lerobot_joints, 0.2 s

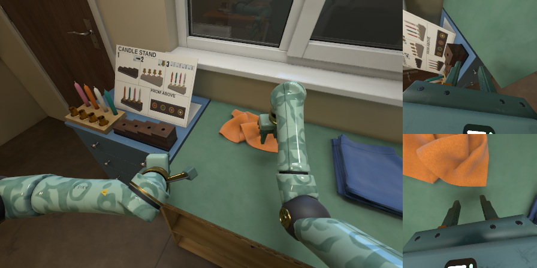R joints 48 -5 3 84 45 -146 54, 588 -250 857, 16 -11 -98, -3 -99 10, 46. L joints 64 35 -89 129 43 -116 39, 472 106 875, 78 0 -63, -63 -1 -78, 40. Torso joints 285. Base. Head 0 46. Camera 168 0 1321, 70 0 -72, 0 -100 0
{"right_j1.pos": 47.7, "right_j2.pos": -5.1, "right_j3.pos": 3.5, "right_j4.pos": 83.5, "right_j5.pos": 45.4, "right_j6.pos": -146.0, "right_j7.pos": 54.0, "right_grip.pos": 42, "left_j1.pos": 64.1, "left_j2.pos": 34.7, "left_j3.pos": -89.0, "left_j4.pos": 129.4, "left_j5.pos": 42.7, "left_j6.pos": -116.3, "left_j7.pos": 38.7, "left_grip.pos": 36, "t1.pos": 284.9, "forward.pos": 0.0, "left.pos": 0.0, "turn_left.pos": 0.0, "pan.pos": 0.0, "tilt.pos": 45.9}

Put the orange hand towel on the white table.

{"right_j1.pos": 50.2, "right_j2.pos": -3.4, "right_j3.pos": 5.4, "right_j4.pos": 76.5, "right_j5.pos": 43.8, "right_j6.pos": -141.2, "right_j7.pos": 57.3, "right_grip.pos": 42, "left_j1.pos": 64.2, "left_j2.pos": 34.7, "left_j3.pos": -89.0, "left_j4.pos": 129.3, "left_j5.pos": 42.8, "left_j6.pos": -116.3, "left_j7.pos": 38.7, "left_grip.pos": 36, "t1.pos": 284.9, "forward.pos": 0.1, "left.pos": 0.1, "turn_left.pos": 0.0, "pan.pos": 0.0, "tilt.pos": 45.8}
